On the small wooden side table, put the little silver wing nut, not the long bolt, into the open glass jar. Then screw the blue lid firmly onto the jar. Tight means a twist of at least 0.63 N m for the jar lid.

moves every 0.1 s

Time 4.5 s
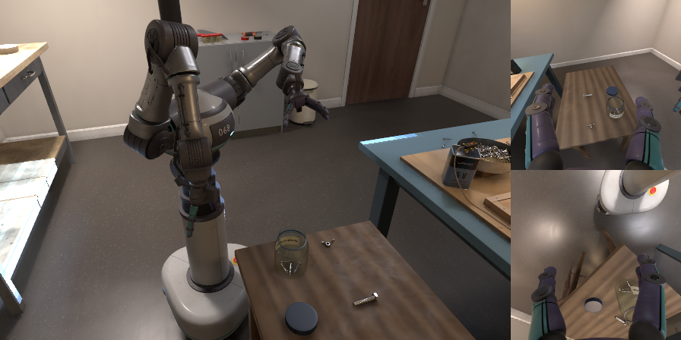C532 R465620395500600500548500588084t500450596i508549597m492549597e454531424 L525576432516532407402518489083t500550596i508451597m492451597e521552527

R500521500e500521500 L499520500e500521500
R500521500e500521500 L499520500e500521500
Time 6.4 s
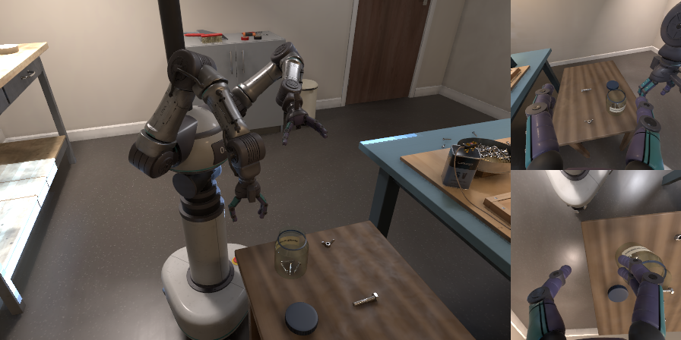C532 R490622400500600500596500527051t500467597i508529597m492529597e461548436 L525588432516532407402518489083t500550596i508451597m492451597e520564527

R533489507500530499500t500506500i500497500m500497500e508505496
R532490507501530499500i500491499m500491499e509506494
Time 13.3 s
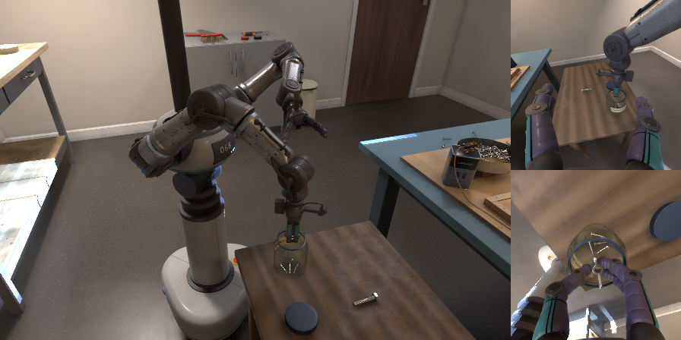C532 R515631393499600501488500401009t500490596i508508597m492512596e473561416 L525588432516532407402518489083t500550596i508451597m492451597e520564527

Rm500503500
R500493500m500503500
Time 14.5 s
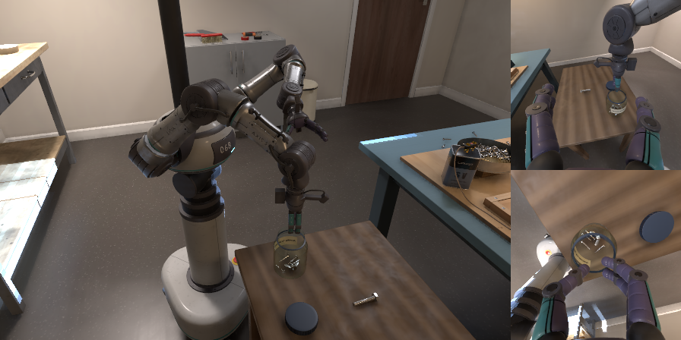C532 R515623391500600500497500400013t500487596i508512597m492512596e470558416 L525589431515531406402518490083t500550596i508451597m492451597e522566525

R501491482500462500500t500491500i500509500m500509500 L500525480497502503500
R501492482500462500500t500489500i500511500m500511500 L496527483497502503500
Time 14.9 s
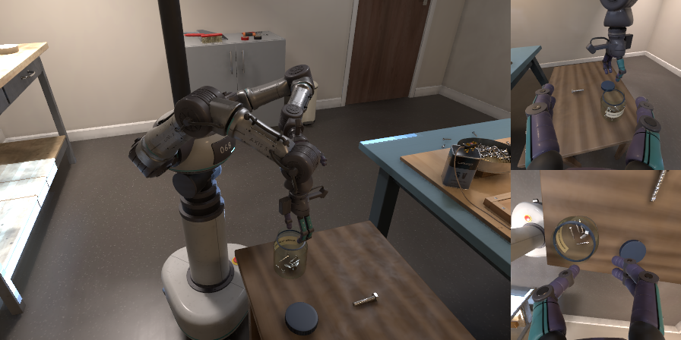C532 R516619384500600500551500414035t500477596i508522597m492522597e468560407 L524601423511528405401513492083t500550596i508451597m492451597e530579517

R501501482500462499500t500488500i500512500m500512500 L492529489497502502500
R501504482499462500500t500488500i500512500m500512500 L492529490498502503500
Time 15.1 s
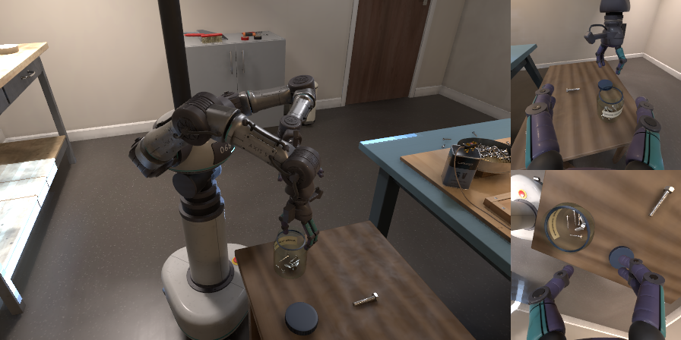C532 R516620380501600500574500432048t500470596i508529597m492529597e468563403 L522608420509526404401511493083t500550596i508451597m492451597e533587514

R501507482499462500500t500488500i500512500m500512500 L492530489498502503500
R501509482499462499500t500488500i500512500m500512500 L493530489497502503500
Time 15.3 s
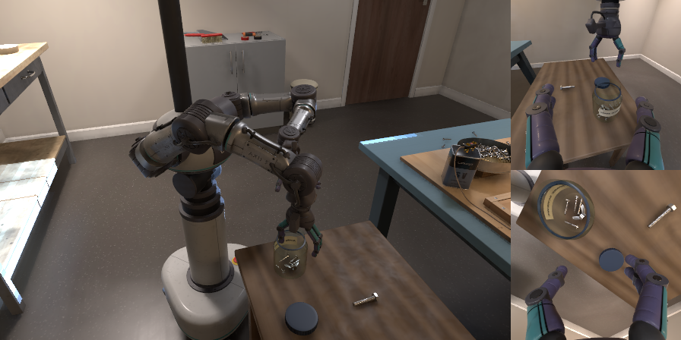C532 R517622375501600500593499462066t500461596i508538597m492538597e468565400 L520616417507524403400508495083t500550596i508451597m492451597e534594512

R501512482499462499500t500490500i500512500m500512500 L493530489497502502500
R501515482499462500500t500491500i500509500m500509500 L494529488498502502500
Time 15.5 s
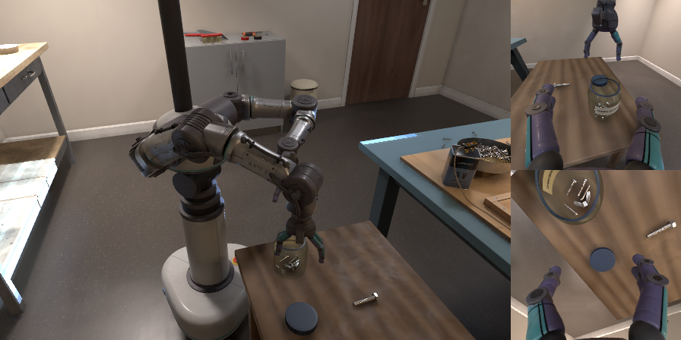C532 R517624372501600499599498483078t500455596i508544597m492544597e468569397 L519621416505523403400507496083t500550596i508451597m492451597e534601509

R502518482499462500500 L495529488498502502500
R502521482499463500500 L495530488498502503500
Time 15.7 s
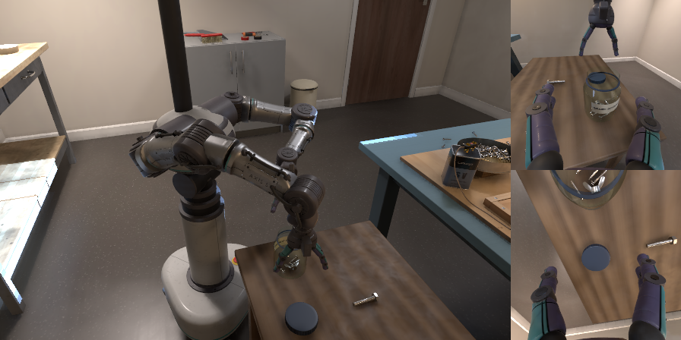C532 R517629367502600499598499518084t500450596i508549597m492549597e469573394 L517629412503521402400505498083t500550596i508451597m492451597e533608507

R502524482498462499500 L496530488498502503500
R501526482498462499500 L496529488498502502500
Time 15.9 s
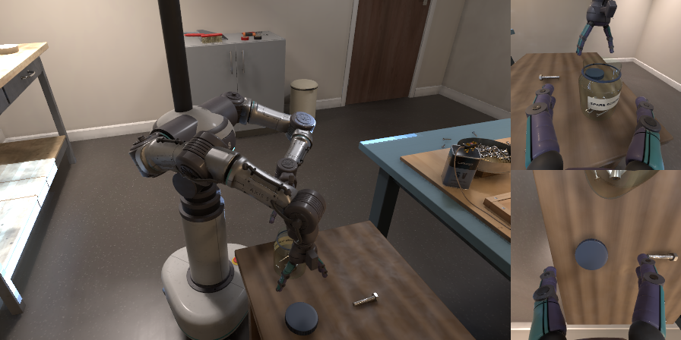C532 R518634363503600498589498545084t500450596i508549597m492549597e470579392 L516635409501520402400502499083t500550596i508451597m492451597e531615505

R501528482498462500500 L495530488498502502500
R502528483498465500500 L495528489498502502500
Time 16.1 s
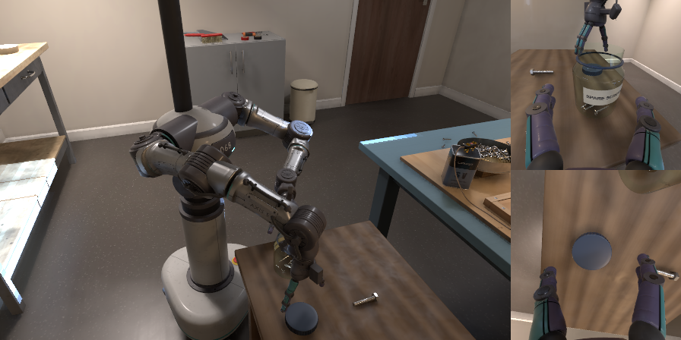C532 R518639360503600498578499563084t500450596i508549597m492549597e471585390 L516640407500518402400501501083t500550596i508451597m492451597e529622503

R501518489499478500500 L498517494
R500506497499492500500
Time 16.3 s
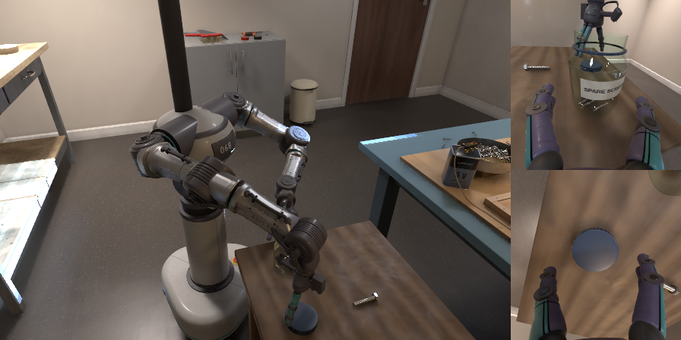C532 R518644357503600498565500576084t500450596i508549597m492549597e472591390 L515645406499518402400500501083t500550596i508451597m492451597e526626502

L500500500
R500499500
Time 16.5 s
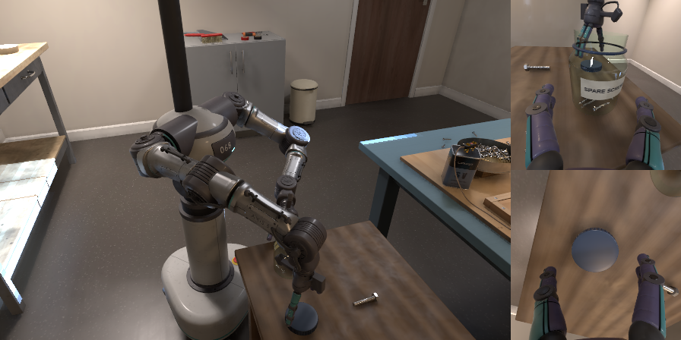C532 R518644357504600497564500577084t500450596i508549597m492549597e472591390 L515645406499517402400500501083t500550596i508451597m492451597e526627502

hold
hold
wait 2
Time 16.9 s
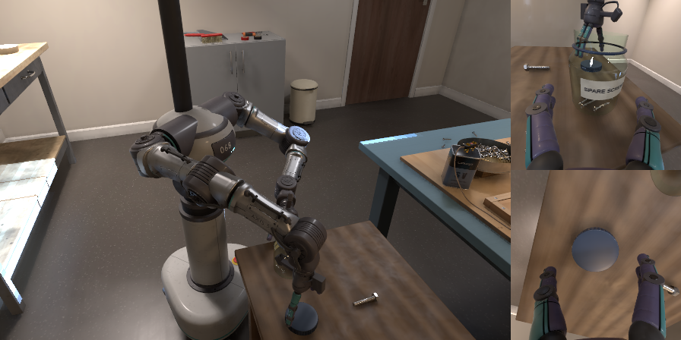C532 R518644357504600497564500577084t500450596i508549597m492549597e472591390 L515645406499517402400500501083t500550596i508451597m492451597e526627502

R500508500 L499502489
R499517500 L499504478
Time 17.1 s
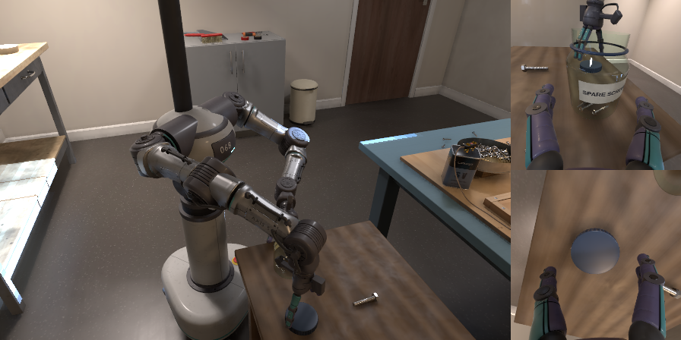C532 R518646357504600497564500577084t500450596i508549597m492549597e472592390 L515645403499517402400500502083t500550596i508451597m492451597e526627500

R499518500 L499504477
R499515500 L499503481
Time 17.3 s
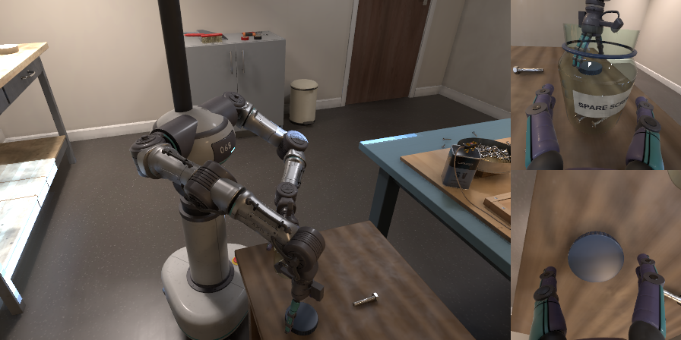C532 R518650357504600497564500577084t500450596i508549597m492549597e472594389 L515646398499517402400500502083t500550596i508451597m492451597e524628495

R500513500 L500502484
R500511501 L500502488
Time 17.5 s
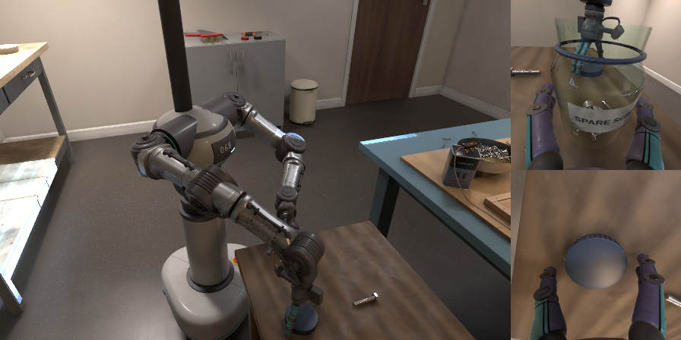C532 R518653357503600497564500577084t500450596i508549597m492549597e473596390 L515647394499517402400500501083t500550596i508451597m492451597e523628491

L500501494
R500501500 L500500498
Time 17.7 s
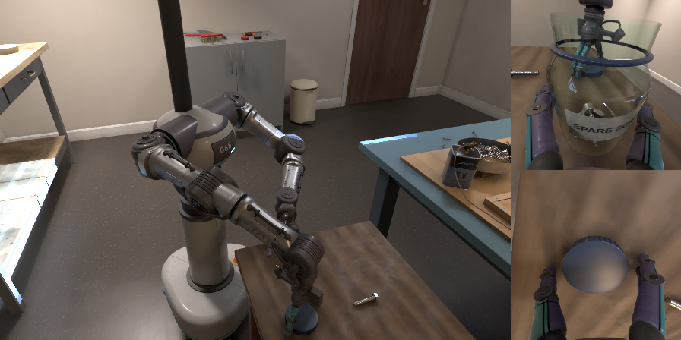C532 R518654357503600497564500577084t500450596i508549597m492549597e473597390 L515647393499517402400500501083t500550596i508451597m492451597e522628490

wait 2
Rt500502500i500498500m500498500 Lt500498500i500502500m500502500
Rt500505500i500495500m500495500 Lt500495500i500505500m500505500
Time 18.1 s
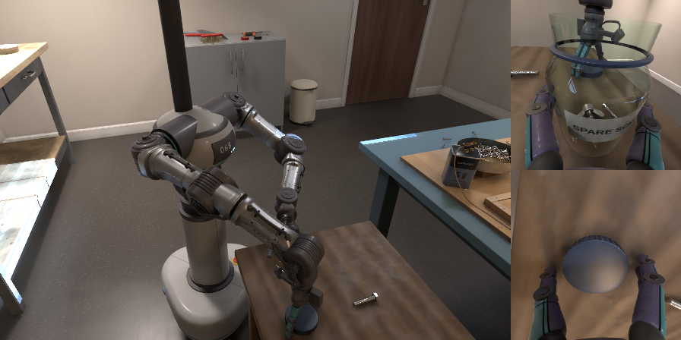C532 R518654357504600497564500577084t500451597i508548597m492548597e473597390 L515647393499517402400500501083t500549596i508452597m492452597e522628490

Lt500495500i500505500m500505500
Rt500504499i500496499m500496499 Lt500495500i500505500m500505500
Rt500503499i500496499m500496499 Lt500496500i500504500m500504500
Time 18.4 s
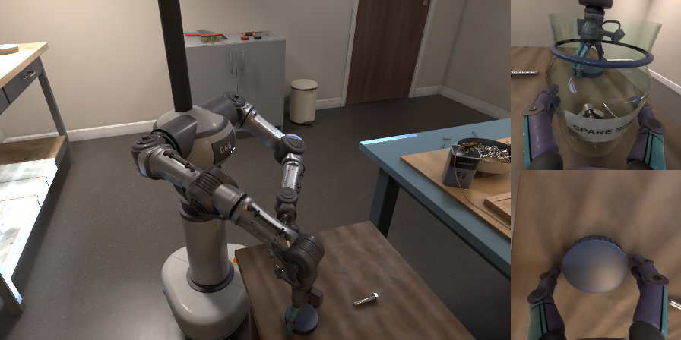C532 R518654357504600497564500577077t500456596i508543597m492543597e473597390 L515647393499517402400500501076t500544596i508456597m492457597e522628490

Rt500503500i500496500m500496500 Lt500496500i500505500m500504500
Rt500503500i500495500m500495500 Lt500500501i500501500m500501500
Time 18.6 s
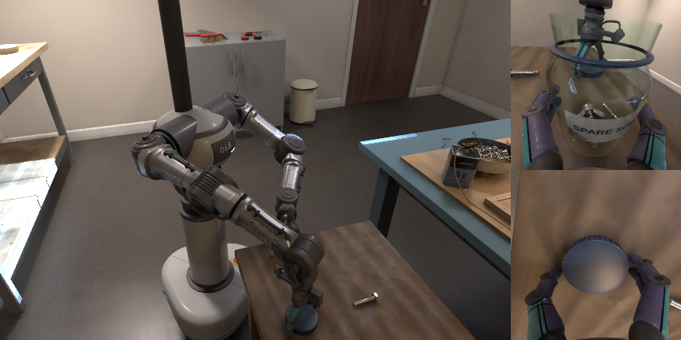C532 R518654357504600497564500577073t500457596i508541597m492541597e473597390 L515647393499517402400500501075t500544596i508457597m492457597e522628490

Rt500504500i500495500m500494500 Lt500484502i500513502m500513502
Ri500495500 Lt500467499i500526501m500526501
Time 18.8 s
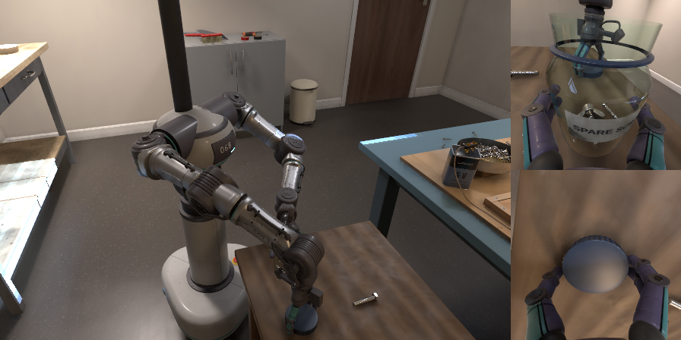C532 R518654357504600497564500577068t500459596i508538597m492538597e473597390 L515647393499517402400500501074t500543597i508457597m492458597e522628490

Rt500503500i500495500m500495500 Lt500456493i500535498m500535498
Ri500495500m500494500 Li500535498
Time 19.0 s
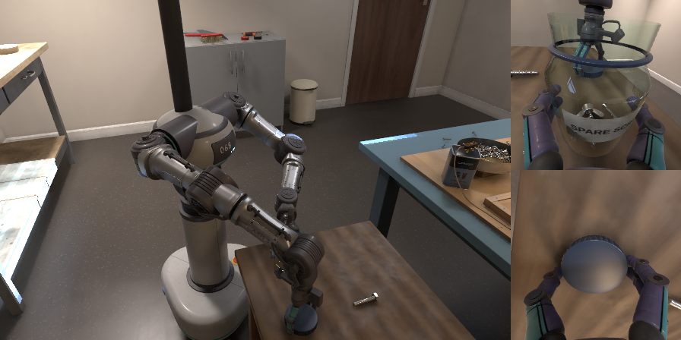C532 R518654357504600497564500577065t500460596i508536597m492536596e473597390 L515647393499517402400500501071t500540597i508458597m492458597e522628490

Rt500498500i500495500m500499500 Lt500459491i500537496m500537496
Rt500515501i500489500m500489500
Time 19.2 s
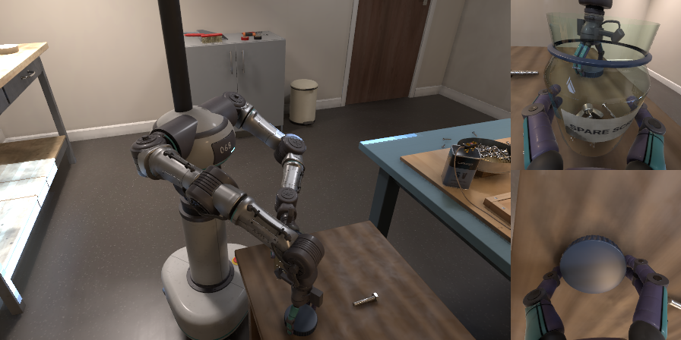C532 R518654357504600497564500577065t500459596i508534597m492535596e473597390 L515647393499517402400500501071t500540597i508458597m492458597e522628490

Rt500533496i500479498m500478498
R499497501500498500500t500544488i500470494m500469494
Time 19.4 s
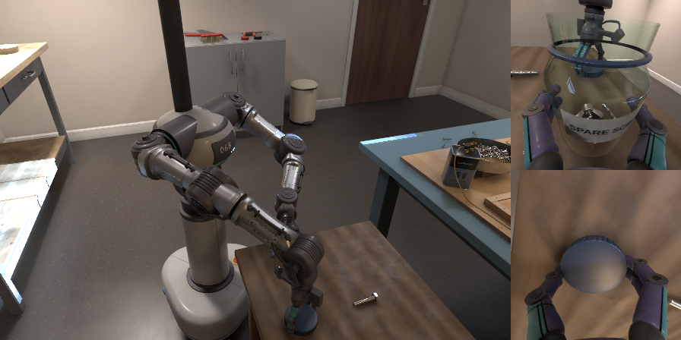C532 R518654357504600497564500577061t500462596i508534597m492534597e473597390 L515647393499517402400500501071t500540596i508458597m492458597e522628490

R499480505500492500500t500542489i500469494m500468494
R499463510500484500500t500542487i500466492m500466492
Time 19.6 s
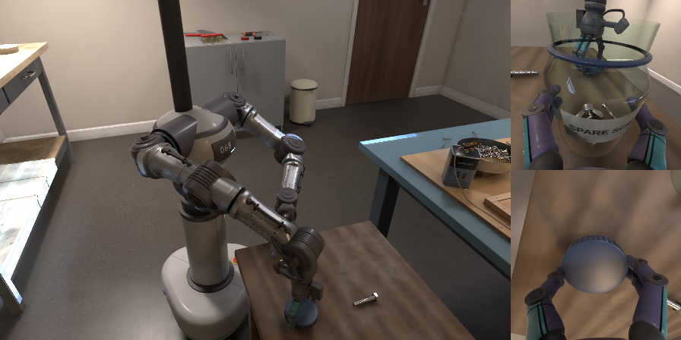C532 R518648358504600497557500582060t500463596i508534597m492534597e472593389 L515647393499517402400500501071t500540596i508458597m492458597e522628490

R499457514500477500500
R498458517500473500500
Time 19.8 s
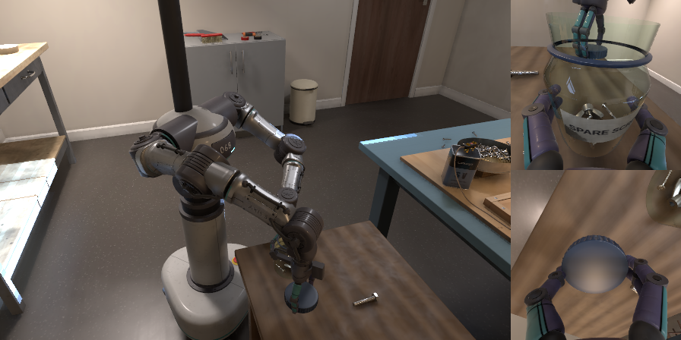C532 R518639361504600498541500591060t500463596i508534596m492534597e469584389 L515647393499517402400500501071t500540596i508458597m492458597e522628490

R498462519500471500500
R498467520500471500500e487477501
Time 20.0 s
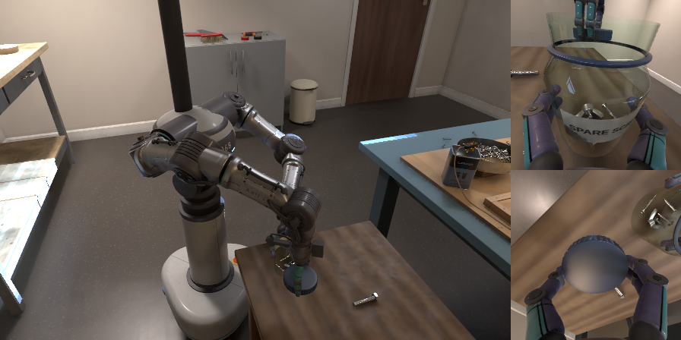C532 R517631366505600499520500598060t500463596i508534596m492534597e467577390 L515647393499517402400500501071t500540596i508458597m492458597e522628490

R498474522501471500500
R497481525500471500500
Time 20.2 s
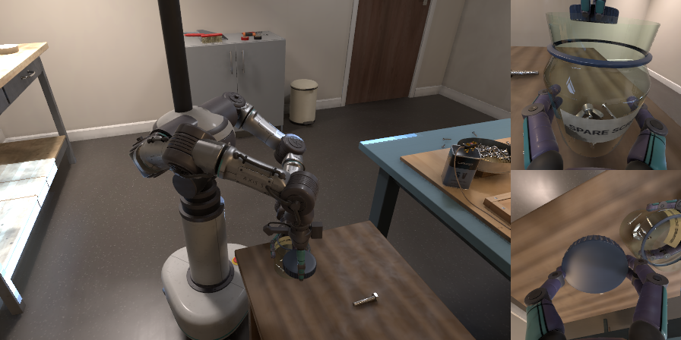C532 R517626371505600500498500600060t500463596i508534596m492534597e464573390 L515647393499517402400500501071t500540596i508458597m492458597e522628490

R497487527500471500500
R497492529500471500500
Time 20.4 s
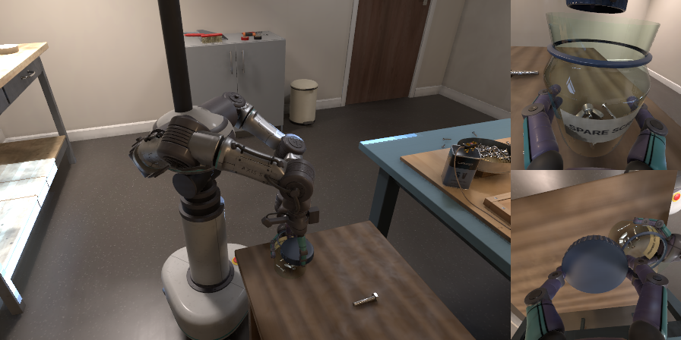C532 R516623377505600501476500597060t500463596i508534596m492534597e462570390 L515647393499517402400500501071t500540596i508458597m492458597e522628490

R497497532500472500500
R497501534500473500500
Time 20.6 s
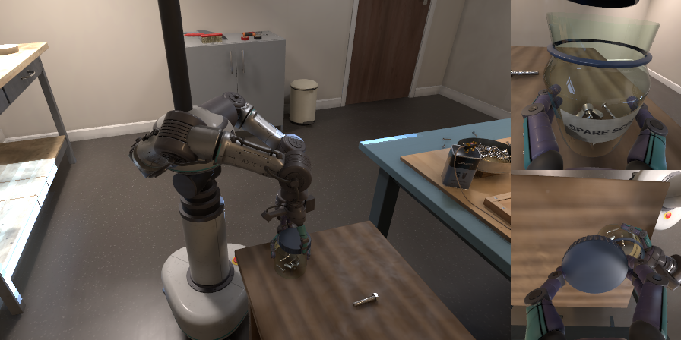C532 R515623384505600502456500590060t500463596i508534596m492534597e460567391 L515647393499517402400500501071t500540596i508458597m492458597e522628490

R497504530500478500500
R498506524501485501500
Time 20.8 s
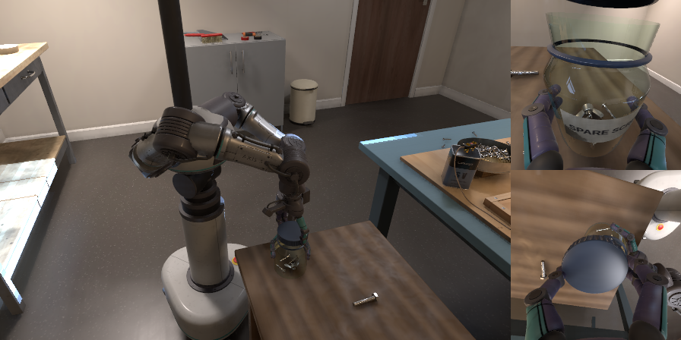C532 R515624389504600502445501584060t500463596i508534596m492534597e460566392 L515647393499517402400500501071t500540596i508458597m492458597e522628490

R499504514501492500500
hold
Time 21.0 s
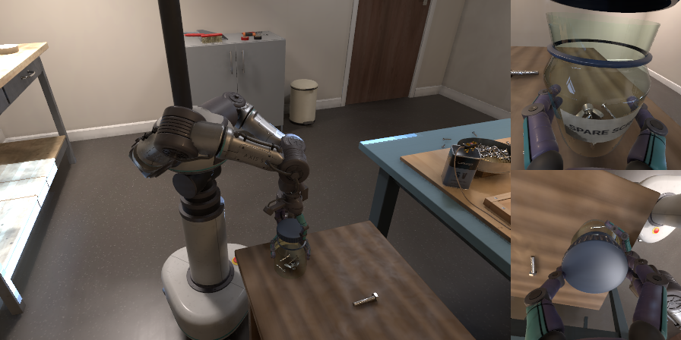C532 R515625393504600503439500579060t500463596i508534596m492534597e460565392 L515647393499517402400500501071t500540596i508458597m492458597e522628490

R499500500500500500500
hold
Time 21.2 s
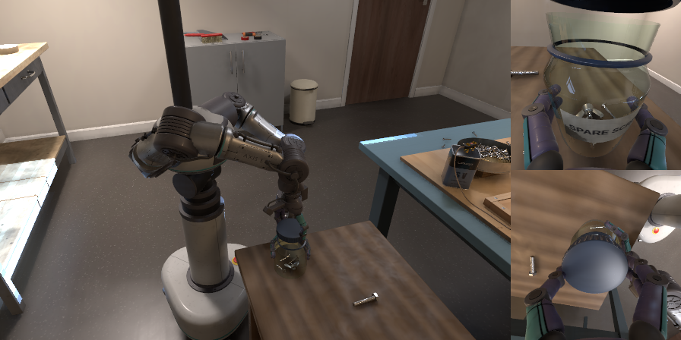C532 R514625392504600503439500579060t500463596i508534596m492534597e460565392 L515647393499517402400500501071t500540596i508458597m492458597e522628490

hold
R501501500
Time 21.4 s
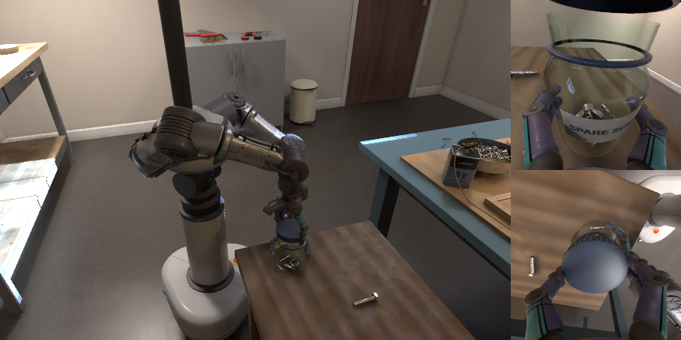C532 R515625392504600503439500579060t500463596i508534596m492534597e460565392 L515647393499517402400500501071t500540596i508458597m492458597e522628490

R501503501
R501505501
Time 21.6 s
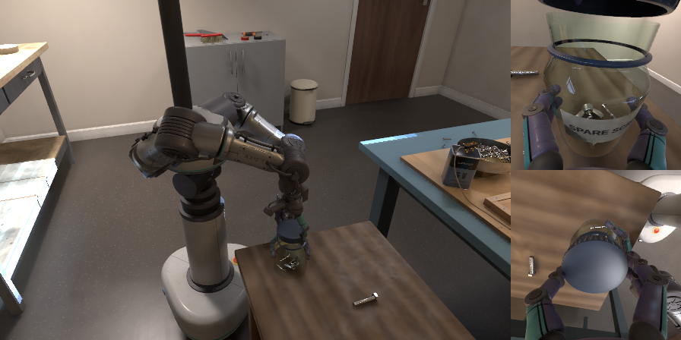C532 R515626393504600503439500579060t500463596i508534596m492534597e460566392 L515647393499517402400500501071t500540596i508458597m492458597e522628490

R500505500
R500505500
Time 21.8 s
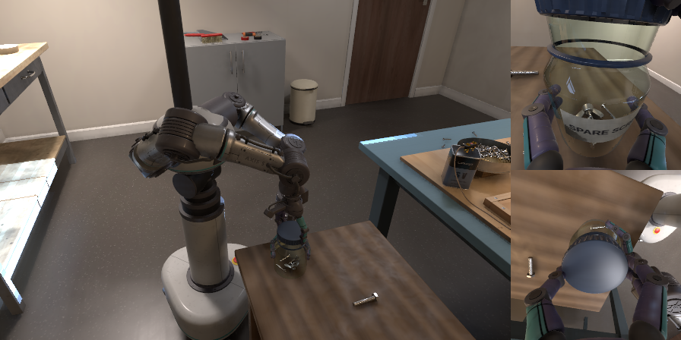C532 R515627393504600503439500579060t500463596i508534596m492534597e461566392 L515647393499517402400500501071t500540596i508458597m492458597e522628490

R500505500
R500506500
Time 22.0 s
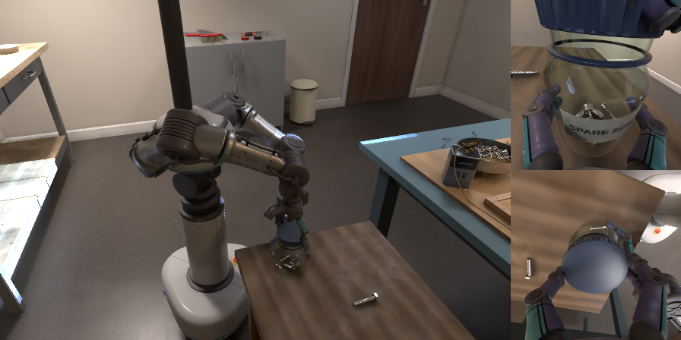C532 R515628393504600503439500580060t500463596i508534596m492534597e461567392 L515647393499517402400500501071t500540596i508458597m492458597e522628490

R500505500
R499503500
